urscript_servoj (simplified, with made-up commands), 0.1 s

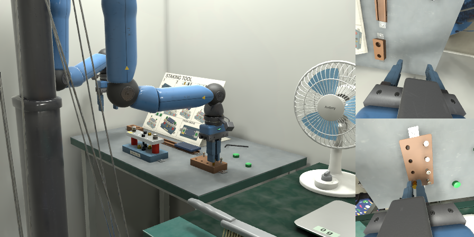R joints 15 -8 99 0 -90 -105, 373 -294 51, 0 0 -100, 100 0 0, 12. L joints 24 -14 120 0 -106 -114, 324 321 142, 0 0 -100, -100 0 0, 63. Torso joints 808. Base. Camera -602 -1268 511, 62 75 -23, 77 -64 0
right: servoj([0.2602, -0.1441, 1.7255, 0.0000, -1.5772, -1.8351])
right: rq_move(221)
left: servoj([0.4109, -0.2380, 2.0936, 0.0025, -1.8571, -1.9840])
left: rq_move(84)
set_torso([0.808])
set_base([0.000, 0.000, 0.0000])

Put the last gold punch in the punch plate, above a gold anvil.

right: servoj([0.2599, -0.1454, 1.7482, 0.0000, -1.5994, -1.8347])
right: rq_move(254)
set_base([0.000, 0.000, 0.0001])
